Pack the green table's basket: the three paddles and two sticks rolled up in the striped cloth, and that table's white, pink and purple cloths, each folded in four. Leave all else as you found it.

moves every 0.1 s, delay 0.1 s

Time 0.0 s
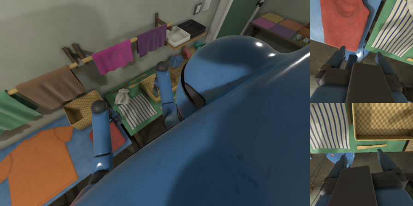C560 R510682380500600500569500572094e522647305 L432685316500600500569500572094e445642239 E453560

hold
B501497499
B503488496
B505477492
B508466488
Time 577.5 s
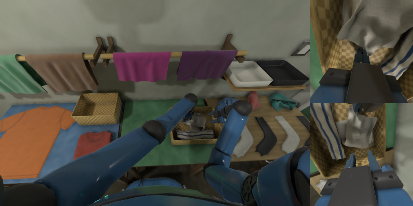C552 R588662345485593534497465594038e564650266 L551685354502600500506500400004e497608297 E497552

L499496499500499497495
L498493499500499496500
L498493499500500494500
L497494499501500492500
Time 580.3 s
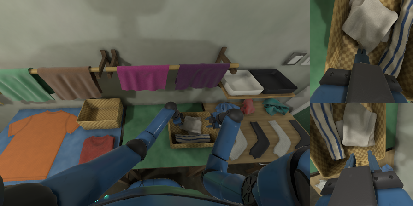C552 R588679345485593534497466594038e560652260 L547697353540592502507499400002e477632287 E497552

hold
hold
hold
R493500505498499501500
R486501510495499502496
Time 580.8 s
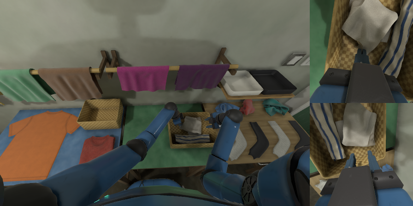C552 R588680345485593534497466594038e560652259 L547697353540592502507499400002e477632287 E497552

R481503515494499503500
R478504517493498504493
R478504517493498505500
R479503517493499505500
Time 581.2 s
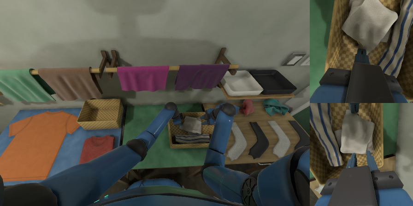C552 R581681351480595525496474596031e561650267 L547697353540592502507499400002e477632287 E497552

R482502514494499504500
R486502510496499502500
R492501505498500501500
hold
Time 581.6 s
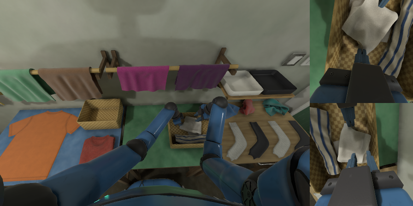C552 R573683357475595516496483598031e562647275 L547697353540592502507499400002e477632287 E497552

hold
hold
hold
R500499500 L500499500
